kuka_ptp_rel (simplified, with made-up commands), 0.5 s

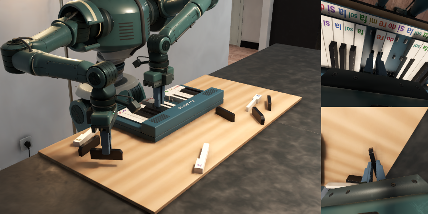R joints 72 76 -74 88 -95 89 -22, 439 -483 65, 0 -1 -100, 56 -83 1, 11. L joints 108 -12 -113 89 -71 65 93, 339 -131 58, 0 0 -100, 1 100 0, 9. Torso joints 437. Base. Camera 1138 -1120 587, -57 72 -40, 78 62 -1

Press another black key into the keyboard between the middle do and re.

R: PTP_REL {A1 6.72, A2 -0.09, A3 -0.17, A4 -0.11, A5 1.39, A6 6.42, A7 0.00}
R: GRIP(0.0)
L: PTP_REL {A1 -0.25, A2 -0.04, A3 -0.30, A4 0.11, A5 -0.26, A6 -0.31, A7 0.16}
L: GRIP(0.0)
